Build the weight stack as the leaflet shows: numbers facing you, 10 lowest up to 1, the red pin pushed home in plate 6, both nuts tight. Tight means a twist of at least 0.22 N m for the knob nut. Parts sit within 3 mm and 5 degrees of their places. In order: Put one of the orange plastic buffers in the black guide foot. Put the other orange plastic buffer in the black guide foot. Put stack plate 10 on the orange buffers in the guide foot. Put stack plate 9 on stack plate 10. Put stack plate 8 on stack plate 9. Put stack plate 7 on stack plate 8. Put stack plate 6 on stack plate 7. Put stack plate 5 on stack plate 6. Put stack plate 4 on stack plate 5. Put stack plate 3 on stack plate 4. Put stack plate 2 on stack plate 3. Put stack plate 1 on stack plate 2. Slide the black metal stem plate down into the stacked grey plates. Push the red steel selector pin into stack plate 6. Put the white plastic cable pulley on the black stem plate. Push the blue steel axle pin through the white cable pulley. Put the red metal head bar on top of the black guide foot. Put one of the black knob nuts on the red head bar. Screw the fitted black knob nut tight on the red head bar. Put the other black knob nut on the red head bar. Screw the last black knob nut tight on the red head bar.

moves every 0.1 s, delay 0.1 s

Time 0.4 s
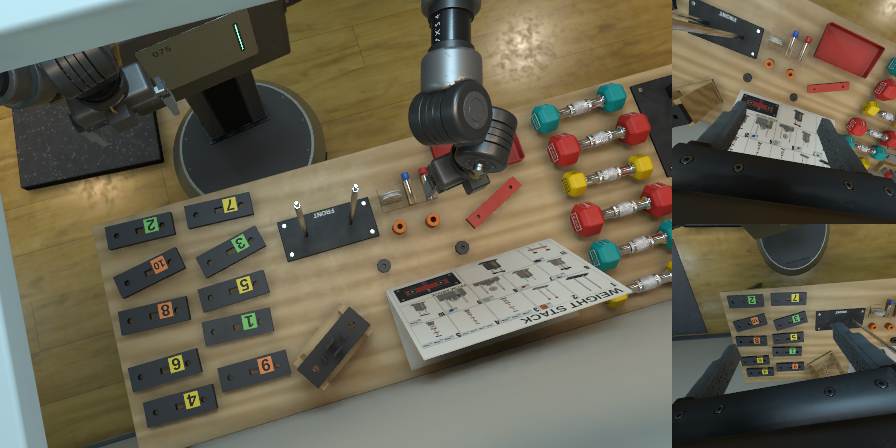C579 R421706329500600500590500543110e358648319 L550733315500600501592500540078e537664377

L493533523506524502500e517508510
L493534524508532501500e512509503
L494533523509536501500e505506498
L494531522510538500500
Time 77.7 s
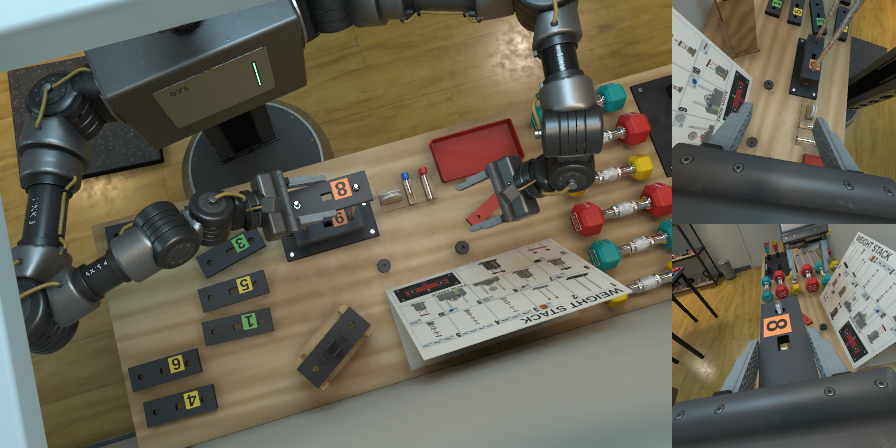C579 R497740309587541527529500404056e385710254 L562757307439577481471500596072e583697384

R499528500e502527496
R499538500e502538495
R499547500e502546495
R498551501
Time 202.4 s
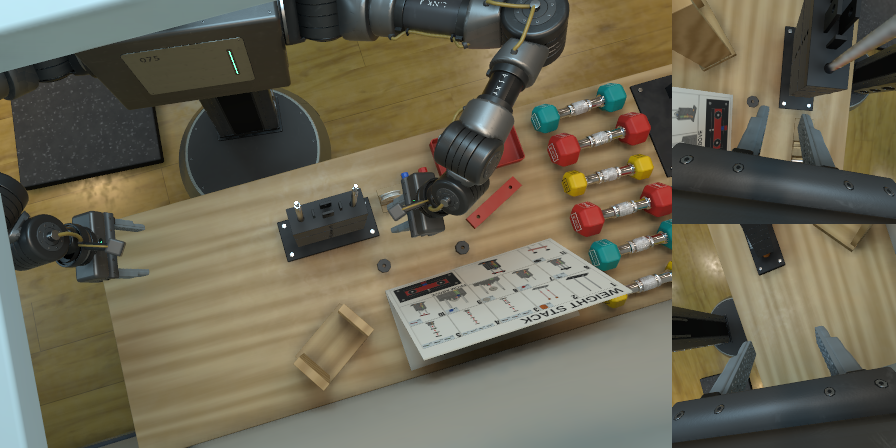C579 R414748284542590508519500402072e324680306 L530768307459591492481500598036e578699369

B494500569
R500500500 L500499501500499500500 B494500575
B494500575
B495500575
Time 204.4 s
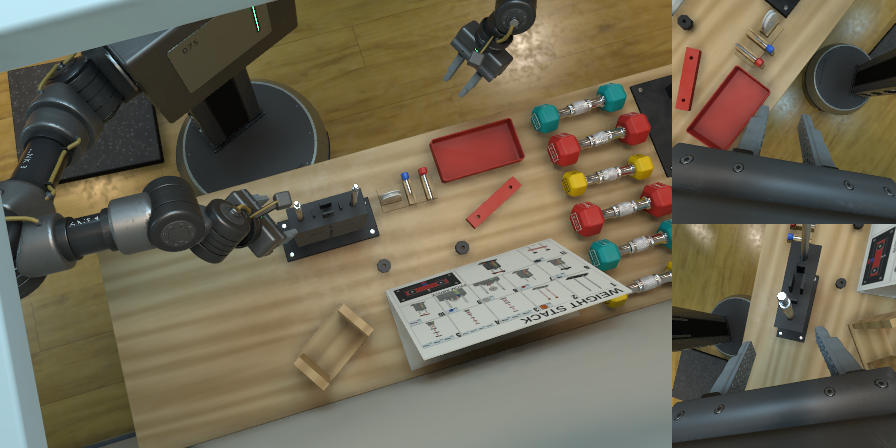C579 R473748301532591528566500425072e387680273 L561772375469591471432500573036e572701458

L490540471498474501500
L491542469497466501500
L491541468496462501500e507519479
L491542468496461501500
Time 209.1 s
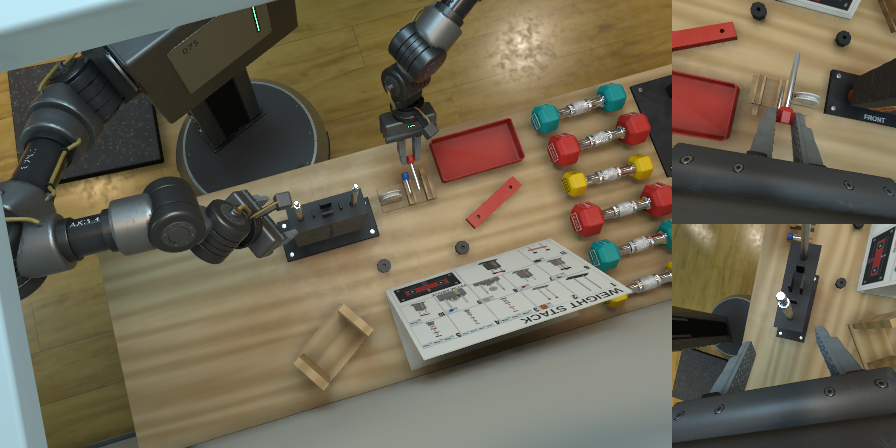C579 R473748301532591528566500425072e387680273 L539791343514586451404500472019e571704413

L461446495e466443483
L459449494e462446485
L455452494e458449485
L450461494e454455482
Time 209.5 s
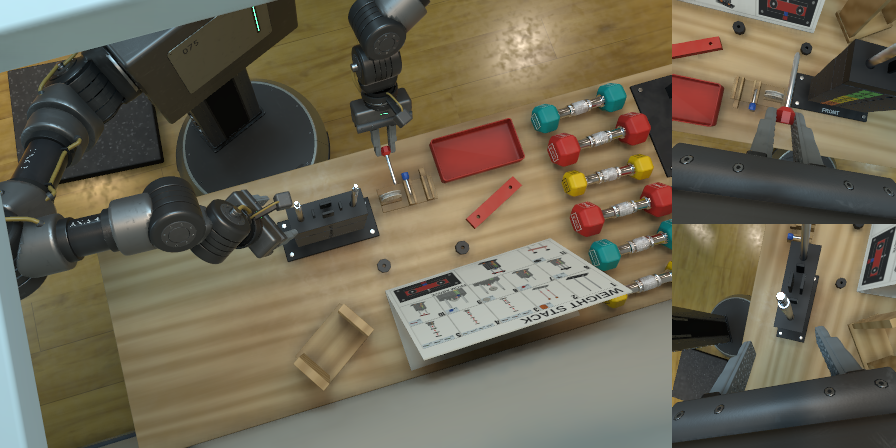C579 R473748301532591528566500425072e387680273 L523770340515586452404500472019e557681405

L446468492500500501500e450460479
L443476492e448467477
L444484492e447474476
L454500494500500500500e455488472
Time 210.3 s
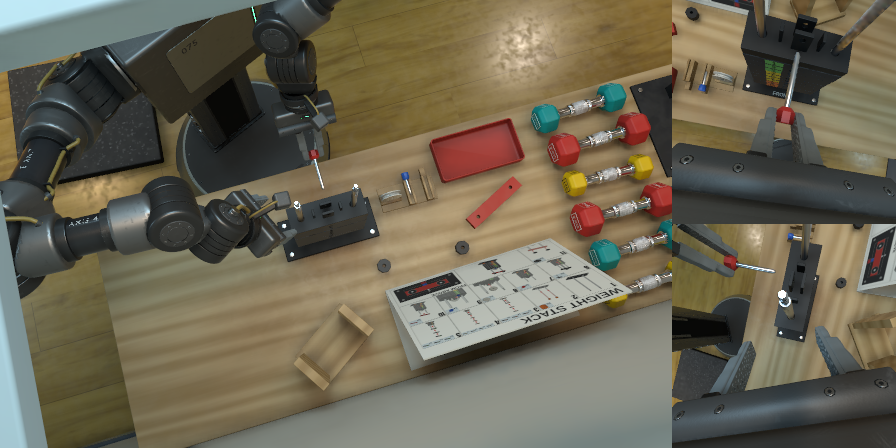C579 R473748301532591528566500425072e387680273 L488767336515586452404500472019e522664384

L499564501e488549452
L500558501e488548459
L500548501
L500534501
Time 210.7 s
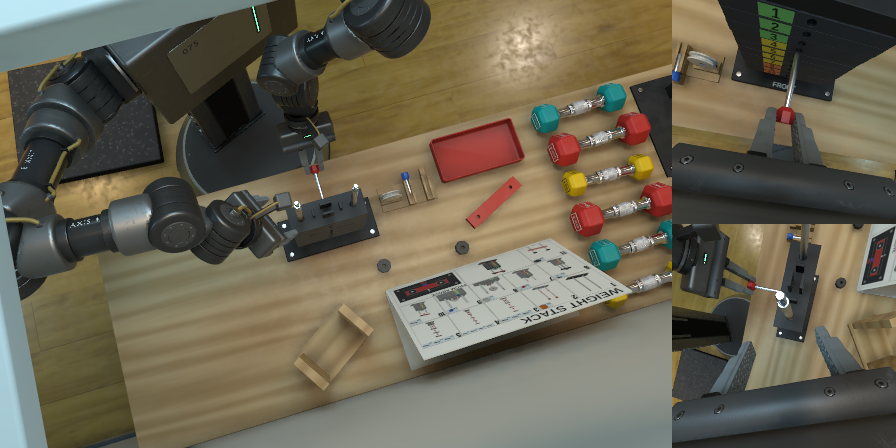C579 R473748300532591528566500425072e387680273 L488792336514586452404500472019e517683364

L500521501
L500509500
hold
hold
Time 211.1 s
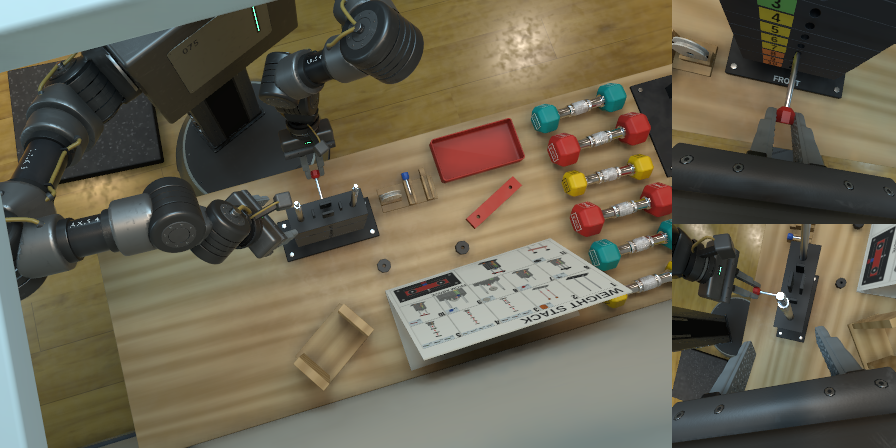C579 R473748301532591528566500425072e387680273 L488800336514586452404500472019e516693358

hold
hold
L501499496500499500500
L502499492
L503500490
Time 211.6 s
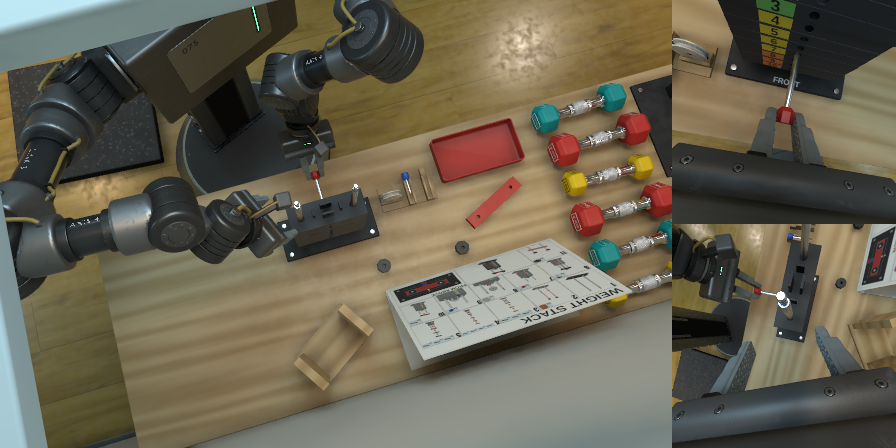C579 R473748301532591528566500425072e387680273 L488799335515586452404500471019e516693358

L503500491
hold
hold
hold
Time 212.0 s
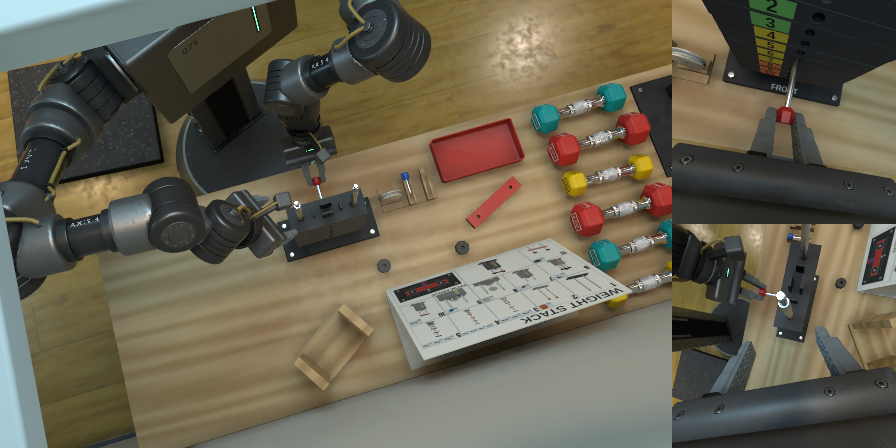C579 R473748301532591528566500425072e387680273 L489799332514587452404500471019e519694359

L502500495
L504500488
L507500480
L508500475
L508500475
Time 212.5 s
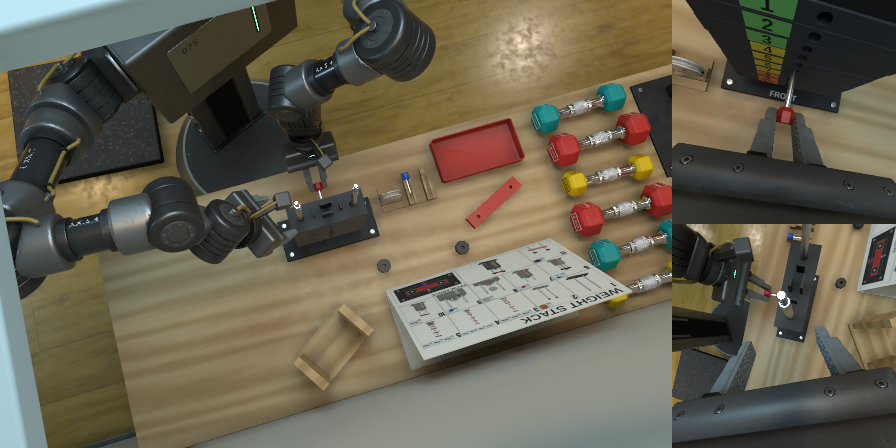C579 R473748301532591528566500425072e387680273 L490799327514587452404500471019e522695360

L507499478
L505499486
L503500492
hold
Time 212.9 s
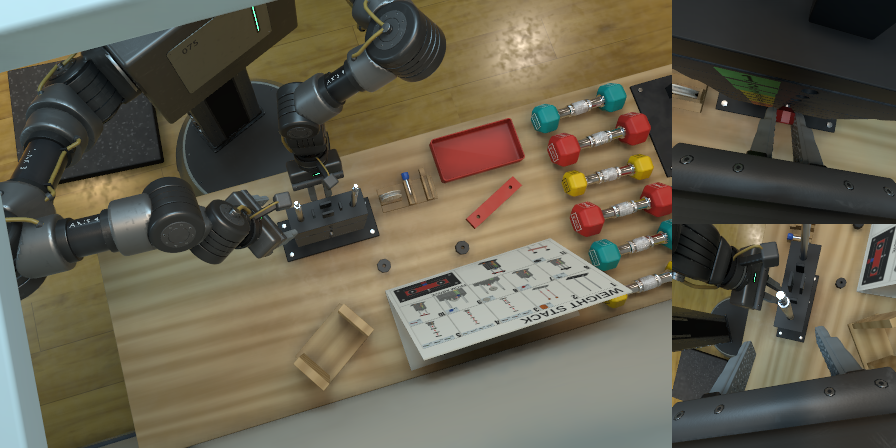C579 R473748300532591528566500425072e387680273 L492799318514587452404500471019e526697361

hold
hold
L500500499500500500500
hold
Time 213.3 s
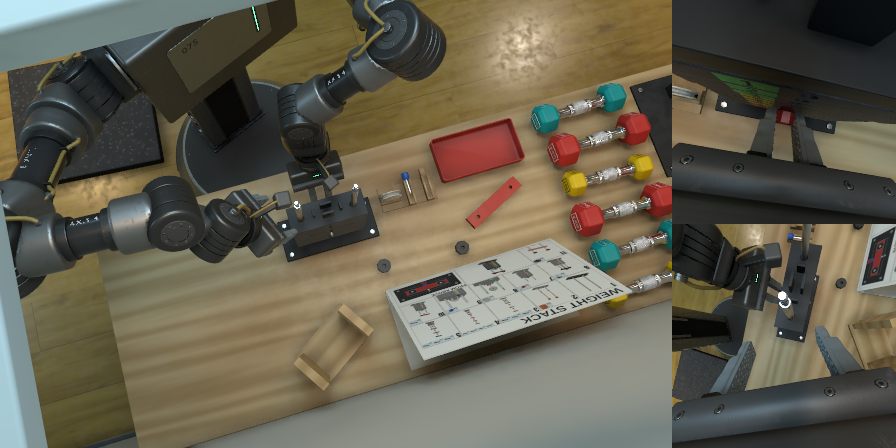C579 R473748301532591528566500425072e387680273 L492799318514587452404500471019e527697361

hold
hold
L500500500
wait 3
L500500500500500500516
hold
hold
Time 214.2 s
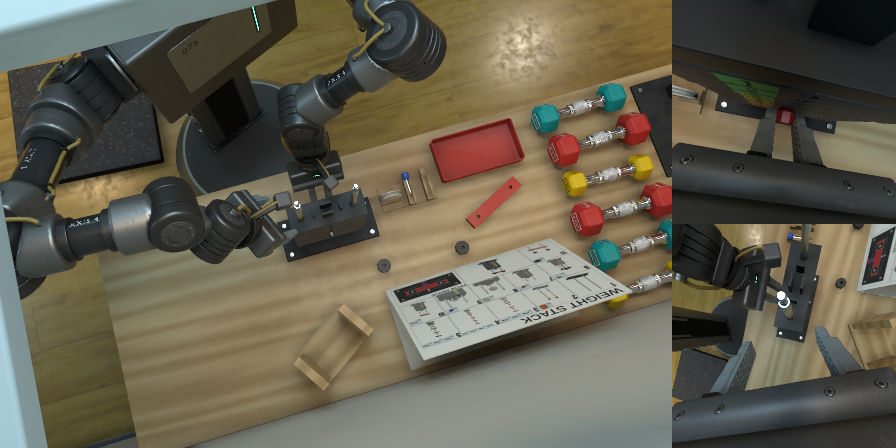C579 R473748301532591528566500425072e387680273 L492799318514587452404500471019e527697361

hold
hold
R495501499 L499497504500499500500
R488503498500501499500 L498494510500498500500
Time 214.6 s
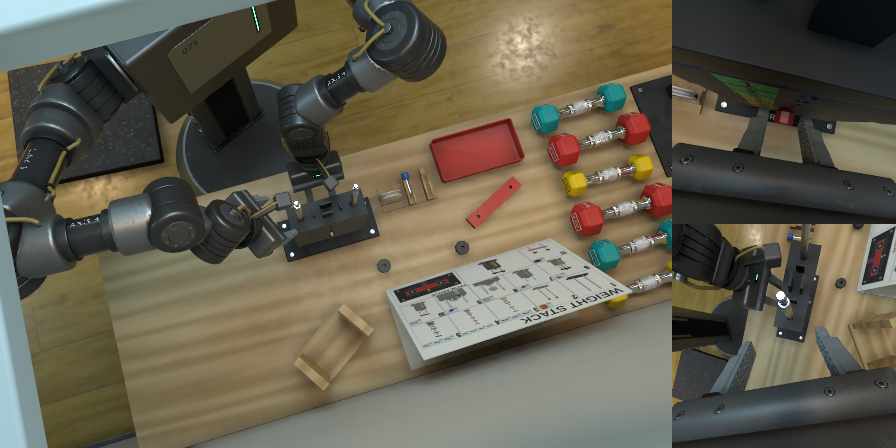C579 R473748301532591528566500425072e387680273 L492799318515587452404500471035e526697361

R476506495502505498500 L494488523501494501500
R463509492504510495500 L490483537503489501500
R452511489505516492500 L492483548506481502500
R445512487506521489500 L497487555509473504497e472470505
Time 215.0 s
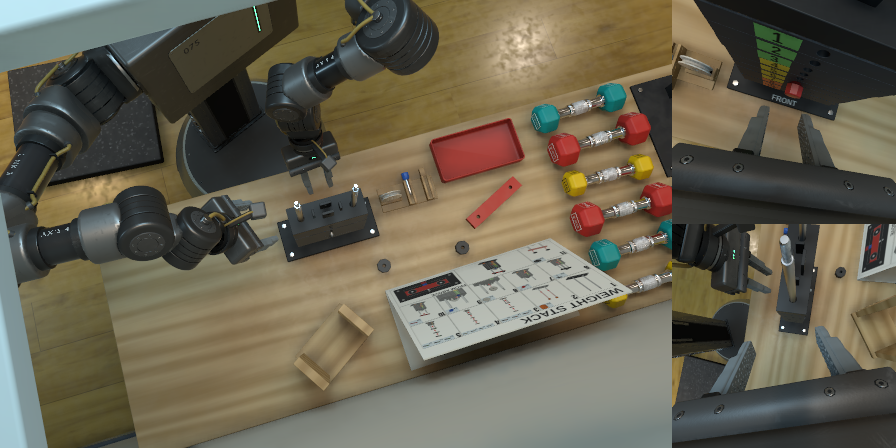C579 R462751298539588528558500419072e375685271 L490794329518588456408499460035e522691361

R447512487506522488500 L508497556510467506500
R455511488505519489500 L520509553510465508500
R469509491503513493500 L532517539509465509500
R482506495502507497500 L540521521508464510500
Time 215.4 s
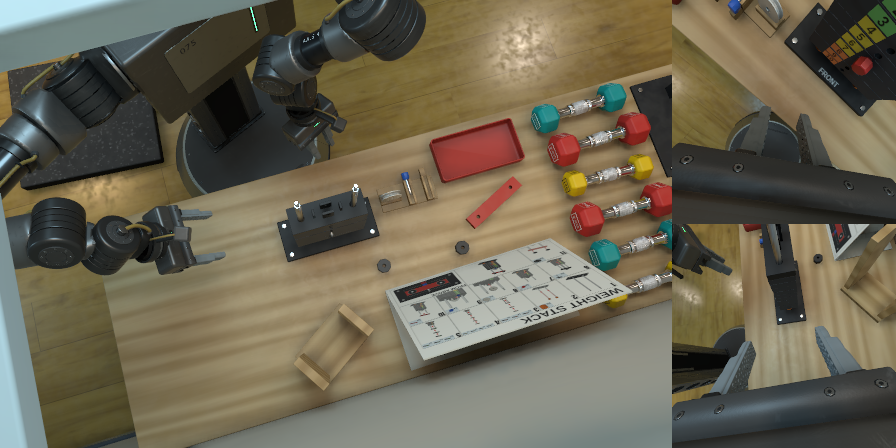C579 R441756293560578520533499406072e341706274 L494794351525594478435499424032e517684364

R491504498 L544520499506463511500
L545517479505464511500e553521525
L546514465503466511500e544521524
R500500500500500500500 L545513460501467511500e535524519
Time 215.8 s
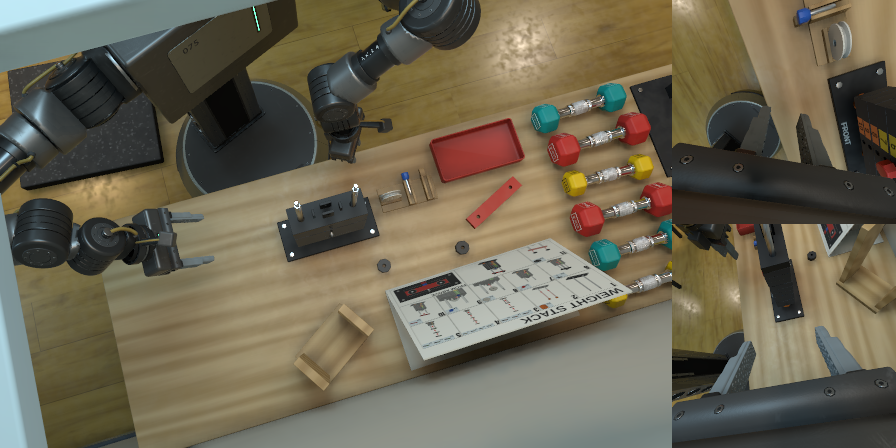C579 R438757292561577519529500404072e333713277 L512802348516599497481500402032e539692372

L543512460500470511500e526524513
L540511462499474509500
L531508471499482506500
L521505480499489503500
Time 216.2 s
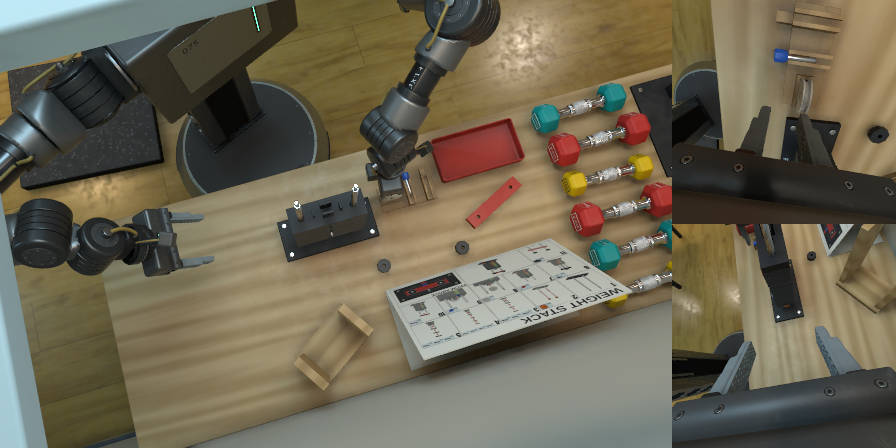C579 R438757292562577519529500404072e333713277 L529807332502600501521501402032e550701378

L511502488
hold
L500500499499500499500
hold
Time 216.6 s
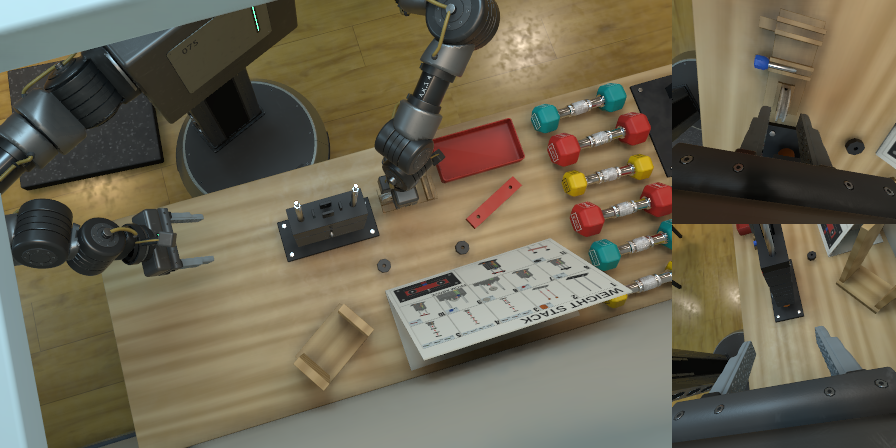C579 R438757292562577519529500404072e333712277 L533808328500600501528501404032e551705377

hold
L500505500
L499511501
L498515501
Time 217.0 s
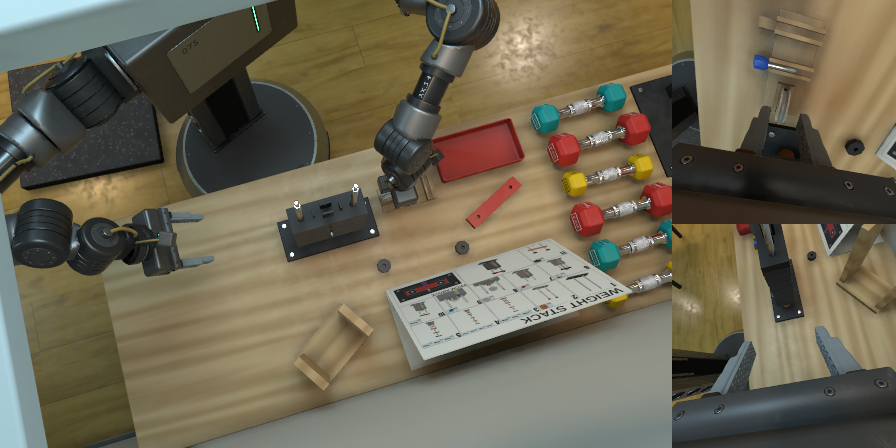C579 R438757292562577519529500404072e333712277 L533809328501600500528500404032e551705377

L499516500
L500513500
L500508500
L500503500
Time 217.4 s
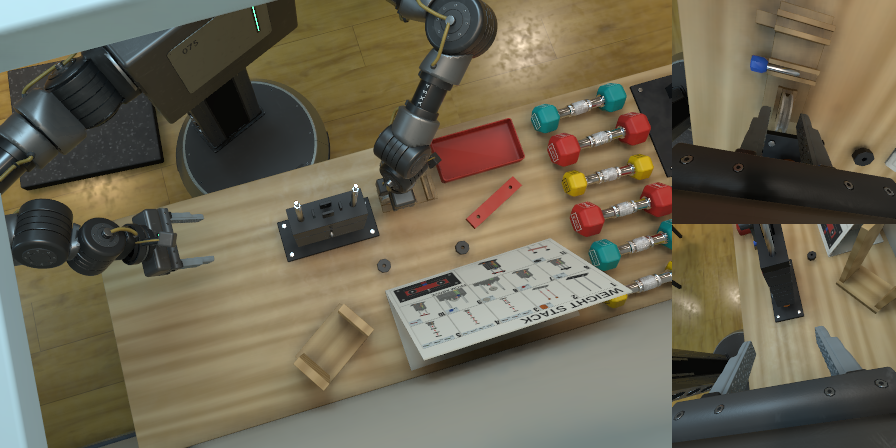C579 R438757292562577519529500404072e333713277 L533815328500600500528500404032e552710376

hold
hold
L500500500500500500468
hold
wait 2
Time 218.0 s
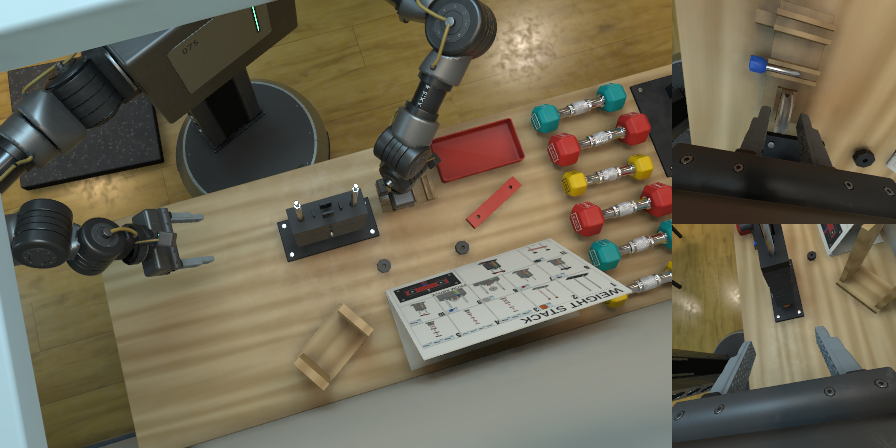C579 R438757292562577519529500404072e333712277 L533815328500600500528500404032e552711376

hold
hold
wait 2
L500492500
L500482500
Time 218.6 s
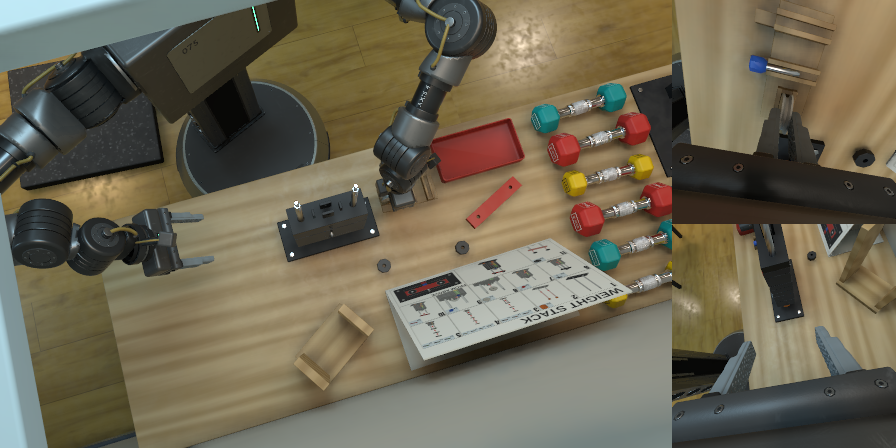C579 R438757292562577519529500404072e333713277 L533815328500600500528500404012e552711376

L500466500e497473507
L498454501
L494446504
L487444507
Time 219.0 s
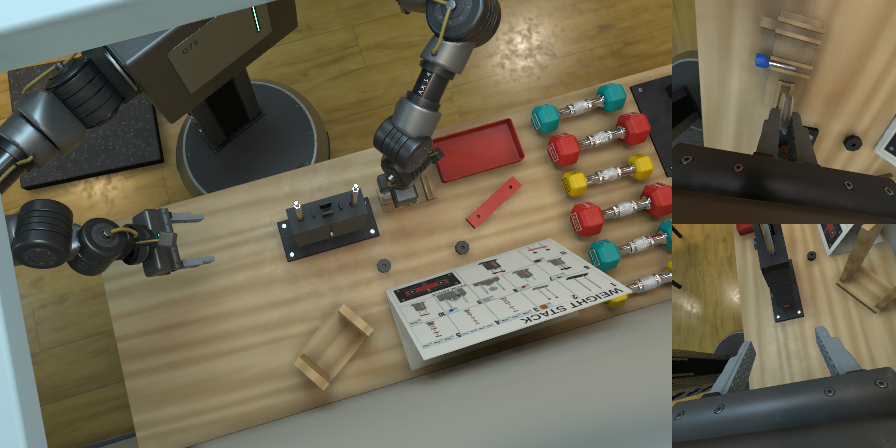C579 R438757292562577519529500404072e333712277 L533803328501600500528500404012e551701378

L477448512
L468453516e488464513
L460459520e487467512
L454461522e484469510
